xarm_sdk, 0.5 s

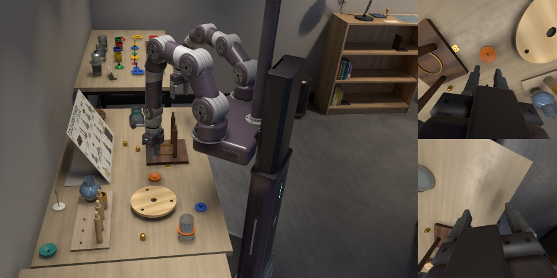R 511 -431 156, 0 0 -100, -42 -91 0, 78. L 341 114 126, 1 0 -100, 5 100 0, 34. Base. Camera -433 1340 1103, 33 -79 -52, -91 -42 6
right.set_servo_cartesian([510.6, -430.5, 155.7, -179.9, 0.0, -24.9])
right.set_gripper_position(705)
left.set_servo_cartesian([340.7, 114.2, 125.9, -179.9, 0.6, 177.3])
left.set_gripper_position(305)
base.move(0.0, 0.0, 0.0)

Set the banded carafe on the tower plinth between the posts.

right.set_servo_cartesian([514.4, -429.4, 153.9, -180.1, 0.2, -24.9])
left.set_servo_cartesian([344.4, 115.3, 124.2, -179.9, 0.4, 177.3])
base.move(77.5, 16.4, 12.5)
